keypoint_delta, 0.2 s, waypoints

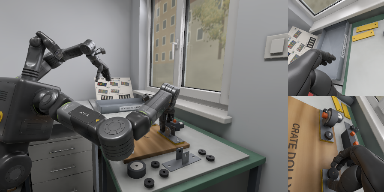R 102 278 739, 0 100 0, 8 0 100, 27, tips 16 25 125, 24 67 126, 6 67 125, -10 40 66, -21 39 59. L -268 56 1016, 0 100 0, -49 0 -87, 96, tips 15 12 123, 21 -106 124, 4 -106 125, -13 -107 122, -28 -104 102. Base. Camera 335, 0 15 99, 100 -2 0

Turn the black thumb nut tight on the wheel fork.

R499500500503499518499499483t500510497i499496498m500497498r500500499l500500499 L500500500 B500500500
